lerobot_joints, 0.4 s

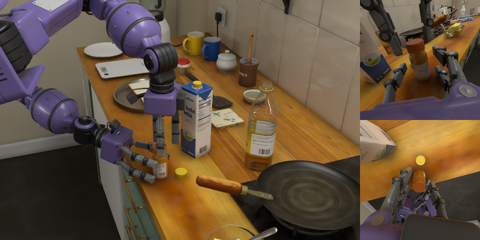R joints 122 17 123 128 94 70 138, 326 -459 115, 1 -1 -100, -97 -25 0, 55. L joints 75 7 -88 85 -43 -9 -84, 323 -438 45, 0 -98 -19, -100 0 0, 76. Torso joints 479. Camera -584 -923 763, 79 36 -49, 42 -91 0
{"right_j1.pos": 121.6, "right_j2.pos": 16.8, "right_j3.pos": 123.5, "right_j4.pos": 127.5, "right_j5.pos": 93.9, "right_j6.pos": 70.4, "right_j7.pos": 137.9, "right_grip.pos": 43, "left_j1.pos": 74.8, "left_j2.pos": 6.8, "left_j3.pos": -88.5, "left_j4.pos": 84.7, "left_j5.pos": -42.6, "left_j6.pos": -9.4, "left_j7.pos": -83.7, "left_grip.pos": 59, "t1.pos": 479.4}

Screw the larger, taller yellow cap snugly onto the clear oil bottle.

{"right_j1.pos": 122.9, "right_j2.pos": 16.9, "right_j3.pos": 121.7, "right_j4.pos": 127.5, "right_j5.pos": 91.0, "right_j6.pos": 71.4, "right_j7.pos": 140.3, "right_grip.pos": 43, "left_j1.pos": 75.5, "left_j2.pos": 9.4, "left_j3.pos": -89.2, "left_j4.pos": 88.2, "left_j5.pos": -41.9, "left_j6.pos": -10.6, "left_j7.pos": -83.6, "left_grip.pos": 59, "t1.pos": 479.4}
